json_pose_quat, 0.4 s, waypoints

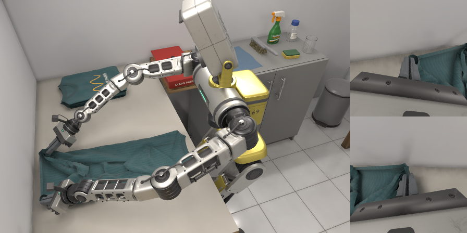R 760 -119 827, 80 33 -50, 38 -92 0, 4. L 759 133 827, 81 -32 -50, -37 -93 0, 3. Base. Camera 423 779 1748, -18 -71 -68, -97 25 -1
{"right": {"position": [0.760, -0.119, 0.827], "rotation": [0.099, -0.849, -0.169, -0.491], "gripper": 0.004}, "left": {"position": [0.759, 0.133, 0.827], "rotation": [0.096, 0.850, -0.161, 0.493], "gripper": 0.003}, "base": [0.000, 0.000, 0.000]}

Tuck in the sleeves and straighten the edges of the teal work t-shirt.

{"right": {"position": [0.761, -0.120, 0.827], "rotation": [0.098, -0.849, -0.167, -0.492], "gripper": 0.000}, "left": {"position": [0.755, 0.133, 0.813], "rotation": [0.092, 0.849, -0.164, 0.493], "gripper": 0.015}}
